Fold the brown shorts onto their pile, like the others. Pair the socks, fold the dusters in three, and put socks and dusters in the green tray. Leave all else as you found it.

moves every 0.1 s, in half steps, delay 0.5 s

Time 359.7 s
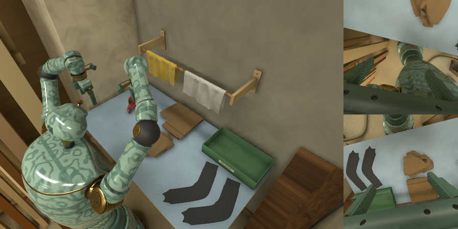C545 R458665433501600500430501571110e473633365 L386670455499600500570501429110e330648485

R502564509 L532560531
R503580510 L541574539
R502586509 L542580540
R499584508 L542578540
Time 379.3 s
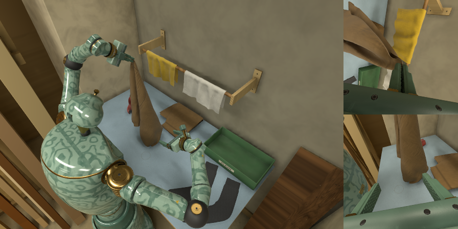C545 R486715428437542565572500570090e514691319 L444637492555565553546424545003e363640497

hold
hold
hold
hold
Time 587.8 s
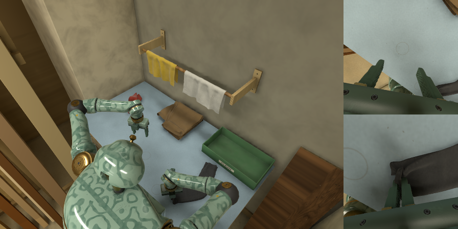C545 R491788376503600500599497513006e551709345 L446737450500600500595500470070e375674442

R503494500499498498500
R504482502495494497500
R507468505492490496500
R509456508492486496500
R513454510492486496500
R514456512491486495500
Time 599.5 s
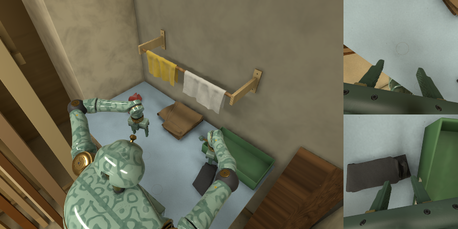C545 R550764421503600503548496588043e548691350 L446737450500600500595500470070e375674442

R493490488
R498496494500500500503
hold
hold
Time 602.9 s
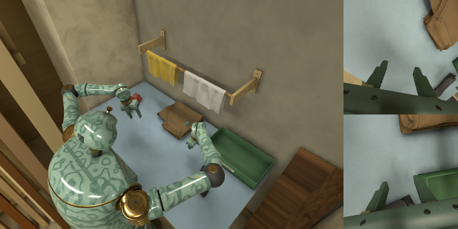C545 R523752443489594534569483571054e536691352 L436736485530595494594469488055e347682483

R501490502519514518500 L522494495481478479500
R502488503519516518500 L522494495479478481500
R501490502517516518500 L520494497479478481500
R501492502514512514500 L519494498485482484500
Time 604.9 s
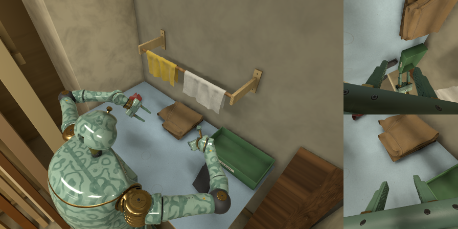C545 R523747445477570567590489542054e539703335 L457732480577561485558442558055e343689481

L547476498426466465500e530534509
L536480507424466466500e529530508
L527482512426468465500e527536504
L517492518433472467500e520538502
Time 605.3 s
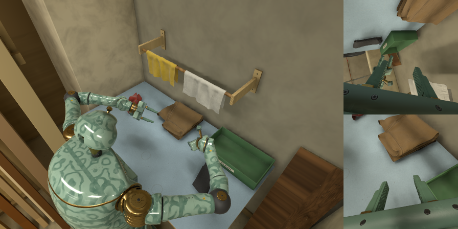C545 R523747445477570567590489542054e539703335 L469728476591538483533459585055e347692483

L506496521441474471500e517538499
L501500520452478475500e514532499
L497502515462484482500e512524498
L499502511474488487500e510514500
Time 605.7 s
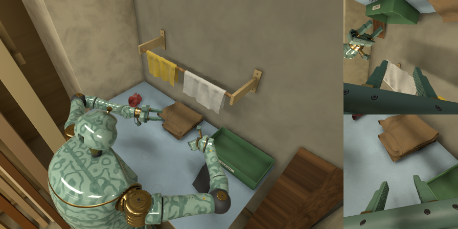C545 R523747445477570567590489542054e539703335 L479724477600508495505507600055e354698486

L498500507487492493500e506510498
hold
L499500498499500498500
hold
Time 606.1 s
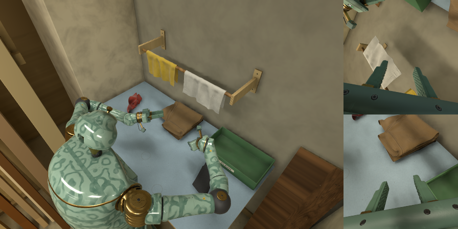C545 R523747445477570567590489542054e539703335 L480723481599489513494547588055e358706486

hold
hold
R497498500503500500500
R494496502507502505500
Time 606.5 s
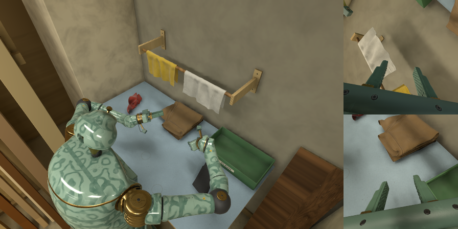C545 R523747445477570567590489542054e539703335 L480724482597486518492555583055e359708485

R490492503513506510500e502502486
R487486503520508515500e503502478
R484478502525510521500e502504473
R483474501528514526500e501506469
R488466497533518532500e500506462
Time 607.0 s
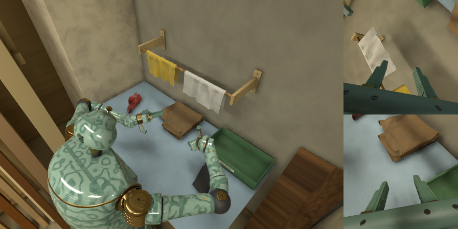C545 R523747445476569568590489542054e539704334 L480724482597486518493555583055e359709485

R493462491536522535500e499510457
R502458486538526538500e497510454
R511454478538528538500e495508453
R522454470537532540500e494508454
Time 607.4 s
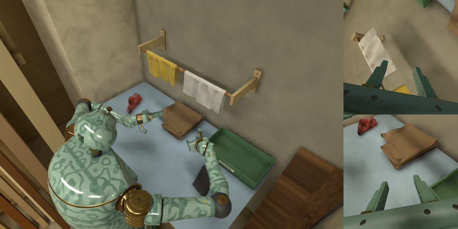C545 R520743446473555579594496535054e539704329 L480724482597486518493555583055e359709485

R528458462534534539500e494508454
R535464457533534538500e493504457
R539470453531532532500e493504462
R538476454526530526500e492504468
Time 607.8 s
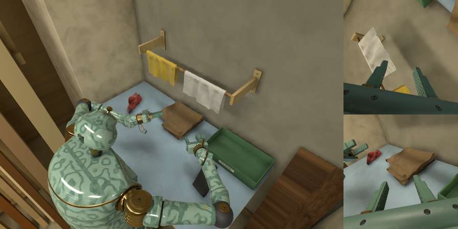C545 R520735443478525594597515519054e539706319 L480724482597486518493555583055e359709485

R535482457520528522500e493504472
R530488463515522516500e494502479
R520492474512516511500e496500485
R512494486
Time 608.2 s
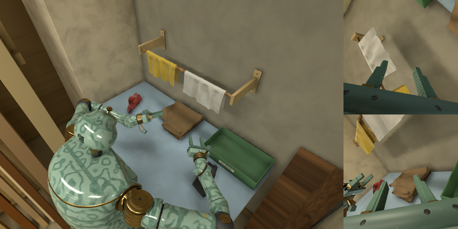C545 R527727435498499600592540502054e538707310 L480724482597486518493555583055e359709485

R503498495
R502500499500500500500
hold
hold
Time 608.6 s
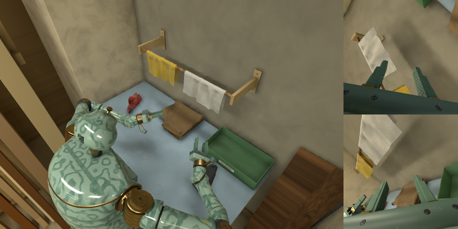C545 R534724428516488598585553493054e537707306 L480724482597486518493555583055e359709485

R502496509508502504500 L507496502497500492500
R507492518516502508500 L518492506493500485500
R511490527524502511500 L529490510488498476500
R516486533528502513500 L534486514485498471497
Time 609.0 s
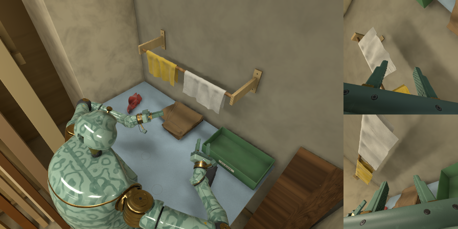C545 R536724426520486597583555491054e536707305 L480724482597486518493555583055e359709485

R517484535532502515500 L536484513485498468500
R516484533534502514500 L535484515484498467500
R516486533532502515500 L535486515484498467500
R516486533532502515500 L534488514485498468500e560538485
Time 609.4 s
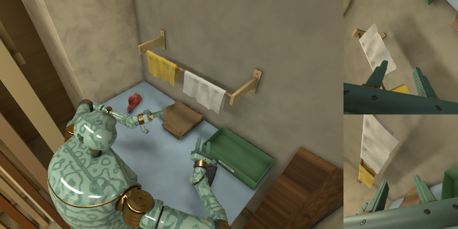C545 R537723428522479595581559495054e537709307 L483722483596479519497558581055e361711485

R516486533532502515500 L534486514485498468500e563536483
R518488532532504515497 L534486514482498468500e564538477
R518488532532504515500 L534488514482496468500e564538472
R518488532532502515500 L534488514483496470500
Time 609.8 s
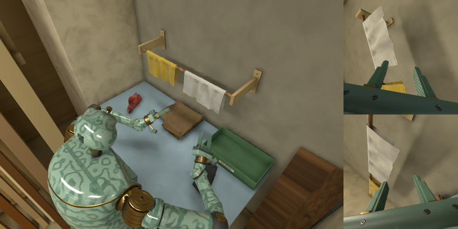C545 R540720436526460588574567509054e536718317 L491720487588460524510567574052e372720484

R518488532532502515500 L532486515485498468500
R518488532532504515500 L532488515484498467497
R517488530532504515500 L532490515482498468500
R517490528531502516500 L531490513483498470500
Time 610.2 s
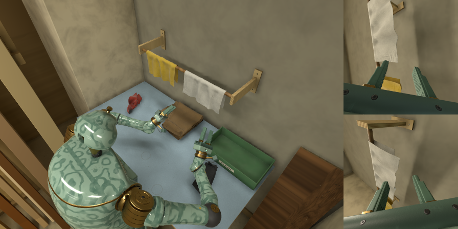C545 R544717443533444576566571524051e532726330 L498717490576443531526571565052e385728480

R514492524526502513500 L526492513487498474500
R509494518517502509500 L519494508491498482500
R505496509509500505500
hold
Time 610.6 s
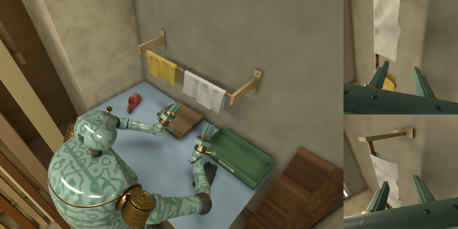C545 R548714450541431560558570541051e525733345 L506714494561431539542570558049e399734473

hold
R499498498
R500498500 L500498500
R502492503 L502490503
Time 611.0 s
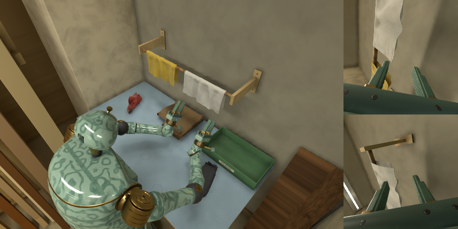C545 R551713455548426547553567552051e518736358 L511713496548425546553567552049e413737464

R505484506500502500497 L505482506499500498500
R507476509 L507472509
R509470511500500500500 L507466509500500500497
R507466509 L506464508
R505466506 L503464508
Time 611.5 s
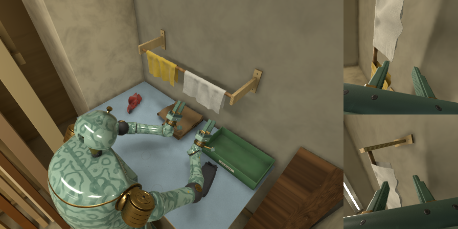C545 R551713455548426547552567552051e517736359 L511713496548426546553567552049e414737464

R502464503e516480500 L502462503
R500462500 L500460500
R500462500 L499460498
R499462498 L497462500
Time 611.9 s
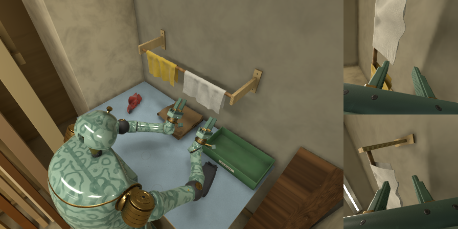C545 R553708457548426547553567552048e518734360 L512708498548426547553567552049e415734465

R499468498 L497470500
R499476498 L499478498
L502488499
L500494500
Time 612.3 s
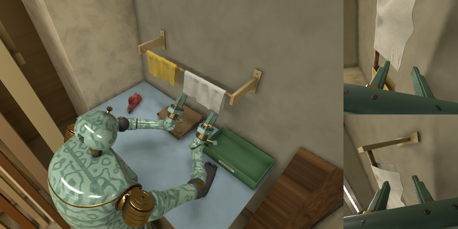C545 R553701458548426547553567552048e520730361 L513700499548426547553567552046e415732468

R500498500
hold
R499498498500500500485 L499500498500500500487
hold
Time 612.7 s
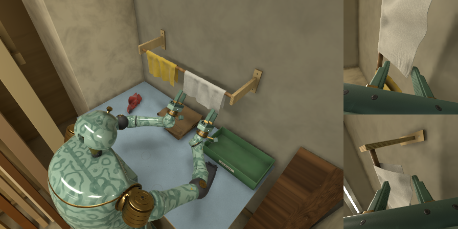C545 R553694458548426547553567552048e523728360 L513693499548426547553567552046e414729470

hold
L499498498
R499498498502500499488 L499498498500500500487
hold
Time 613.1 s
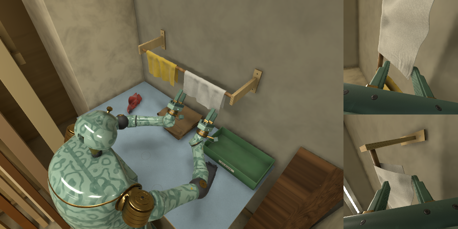C545 R553694458548426547553567552048e522728360 L513693499548426547553567552046e414729470

R497498500500500500500
hold
R500500500500500500488 L499498498500500500489
hold
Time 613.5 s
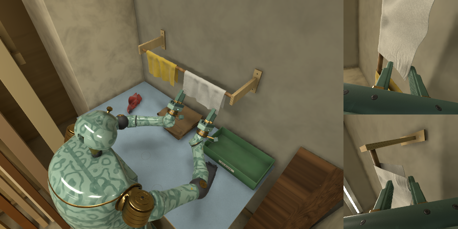C545 R553694458548426547553567552033e523728360 L513693499548426547553567552033e414729470

hold
R499498498
hold
hold
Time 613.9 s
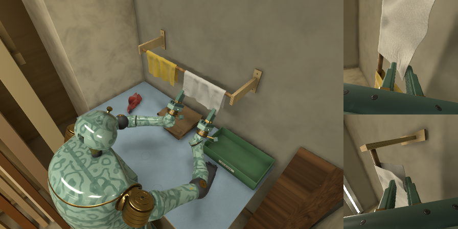C545 R553694458548426547553567552021e522728360 L513693499548426547553567552020e414729470

hold
R499498498500500500492 L497500500500500500491
hold
L500498500
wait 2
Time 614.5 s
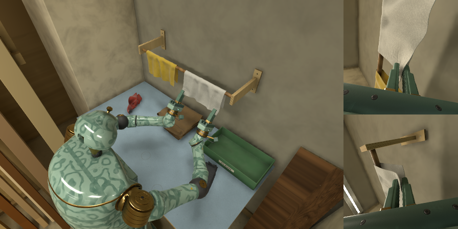C545 R553694458548426547553567552008e522728360 L513693499548426547553567552009e414729470

hold
hold
hold
Le501494504
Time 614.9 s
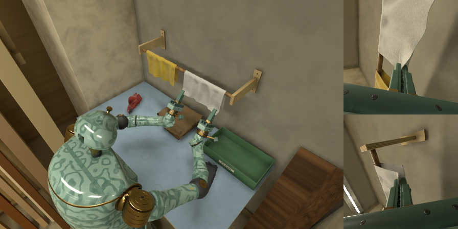C545 R553694458548426547553567552002e522728360 L513693499548426547553567552002e414729470

Le502478512
Le504464517
Le506454521
L499498498e509452521
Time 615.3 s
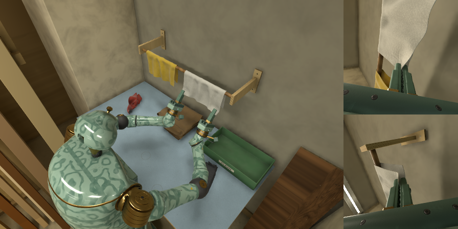C545 R553694458548426547553567552002e522728360 L513693499548426547553567552002e414729470

Le511450517
Le514450512
Le516452508
Le517456505
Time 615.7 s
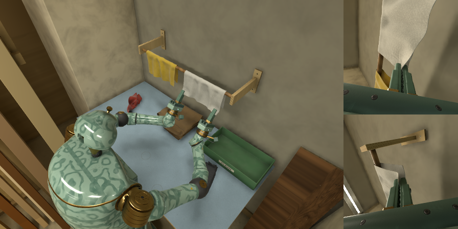C545 R553694458548426547553567552002e522728360 L513693499548426547553567552002e415723473

Re510482503
Re518464503 L500496500
Re521456507
Re517454509 L499498498
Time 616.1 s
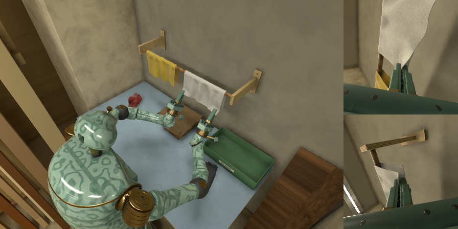C545 R553694458548426547553567552002e522728360 L513693499548426547553567552002e417712476

Re513454510
R500496500e510452513
R499496498e509456511 L496498498
R493496491497500505500e515466493 L489498493495500504500
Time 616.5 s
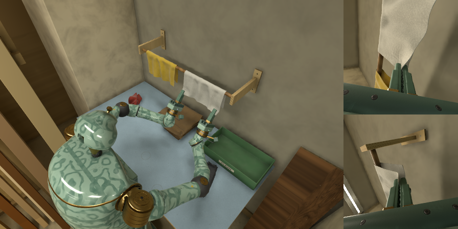C545 R553694458548426547553567552002e524724360 L513693499548426547553567552002e418709476

R483496482490500513500 L483498485489500509500e475482520
R474494474484502518500 L474496477482500517500
R468494469481500521500 L469496474479498522500
R468494469479500522500 L468496472477500523500
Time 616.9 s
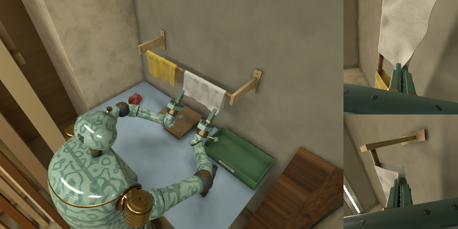C545 R553694458548426547553567552002e527714362 L513693499548426547553567552002e418709476

R469496471477500523500 L468496472477500523500
R470496472479500525500 L472498474477500523500
R472496471479500525500e512480470 L472500474477500523500e470480514
R473496473477500523500 L474500474477500523500e475480510
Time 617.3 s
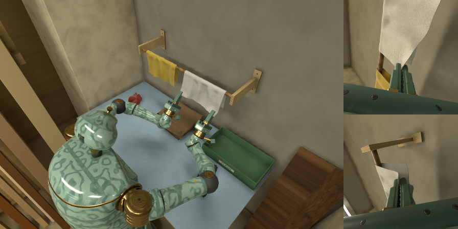C545 R549694453557438555544579543002e533708355 L508693495556438555544579544002e410705481

R474498477477500523500 L476498476477500523500e481480508
R475498479479500525500 L475498479477498523500
R477498477479500525500 L477500477476498524500
R477498477477502526500 L477498477476500524500
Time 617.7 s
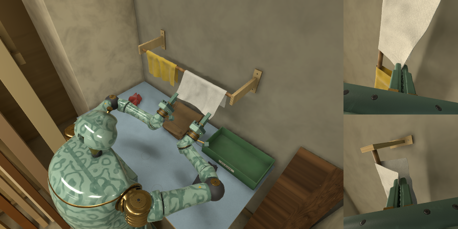C545 R543693448565456563531590531002e536706348 L503693490564456563531590531002e403702485

R477500477477502526500 L477500477476500524500
R475500479476500524500 L477502477475500523500
R477502477477500523500e501484502 L478504479476500524500e500482500
R477506477479500525500e501482504 L477506477477500523500e502480499
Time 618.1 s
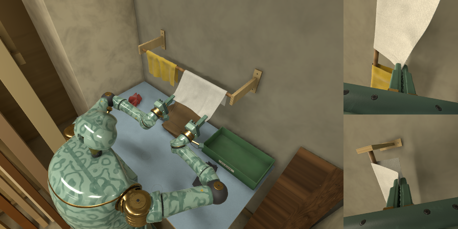C545 R538693443570479568515598515002e538702344 L497693485570478568515598515002e399698487

R477508477477500526500 L477506477477498523500e504480499
R475508479477500526500 L477508477476498524500
R475508479477500526500 L477508477476500524500
R475510479476500524500 L476510476476500524500
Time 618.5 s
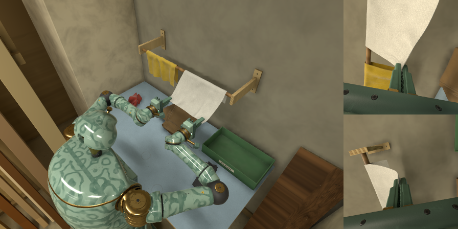C545 R533693438571504570498600497002e538700342 L492693479572503570498600498002e397696487

R474510477476500524500 L477510477476500524500
R476512476476502524500 L477512475476500524500
R476512476477502526500 L476512476476500524500e499452496
R475512479477500526500 L476512476476500524500
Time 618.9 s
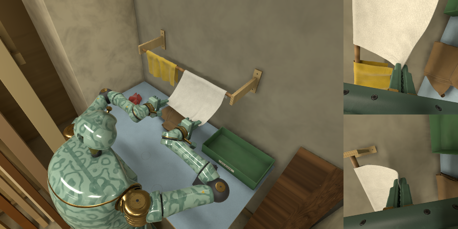C545 R528695433569527567480596481002e538696343 L487695475569527567480596481002e397692487

R474512477477500526500 L475512479476500524500
R474514477476500524500 L476514476476500524500
R476516476476500524500 L476516476476500524500
R474520477477500526500 L476520476476500524500
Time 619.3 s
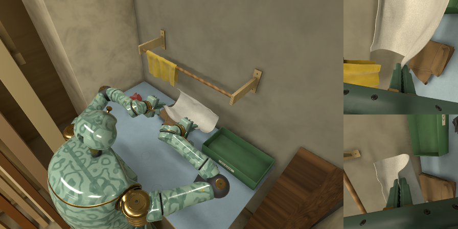C545 R523697428562550560464587465002e538691345 L482697470562550561464587466002e398687487

R476524476477500526500 L476524476476500524500
R476528476477500526500 L476528476476500524500
R477530477479500525500 L477530477477500523500
R479526481481500521500 L481526482481500521500
